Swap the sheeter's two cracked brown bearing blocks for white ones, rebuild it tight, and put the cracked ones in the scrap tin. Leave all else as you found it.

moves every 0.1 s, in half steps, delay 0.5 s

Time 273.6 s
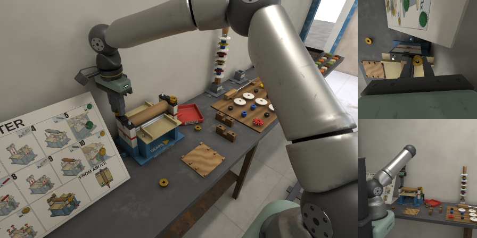C538 R453596386500600500432500574025e537513361

R500502500500608500500
R500502500500608500500
R500502500500608500500e483486479
R500502500500608500500
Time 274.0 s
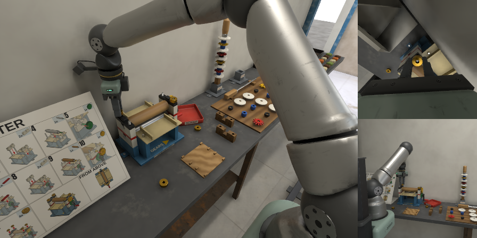C538 R453596386500600500498500600025e534509357

R500502500500606500500
R500502500500606500500
R500502500500608500500e481492479
R500502500500608500500
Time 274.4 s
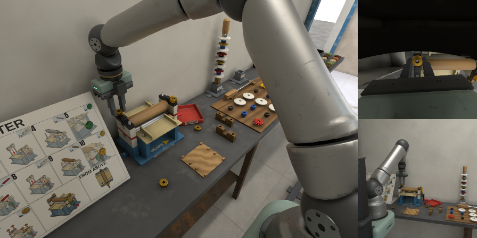C538 R453596386500600500573500568025e530504351

R500502500500608500500
R500502500500606500500
R500502500500590498500
R500502500500570498500e491498489
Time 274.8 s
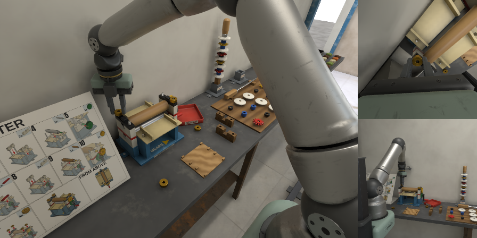C538 R453596386500600500600500492025e526502346

R500502500500548500500
R500502500500528500511
R500502500500512500500
hold
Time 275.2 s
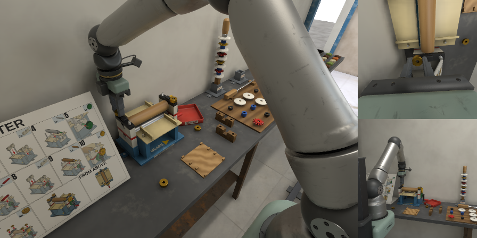C538 R453596386500600500557500418025e521500339

hold
hold
hold
R500498500500456500500
